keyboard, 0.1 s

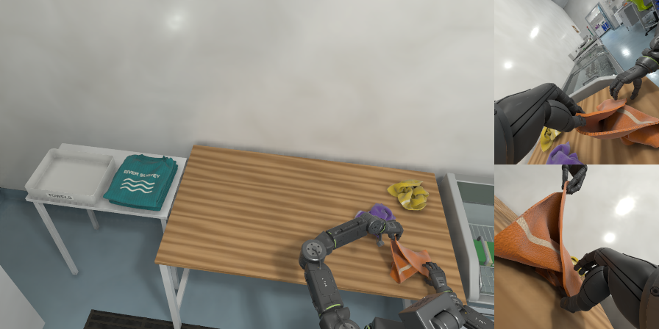R 843 1611 911, -8 72 69, -8 -69 72, 51, tips 12 7 104, 17 71 105, 3 71 105, -11 72 102, -24 74 92. L 680 1450 983, 34 94 7, -92 34 -21, 0, tips 13 -33 105, 19 -43 106, 4 -43 106, -11 -38 102, -24 -40 92. Base. Camera 1651, 2 72 69, 100 -3 0

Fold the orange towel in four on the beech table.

R> a1 f1 w4
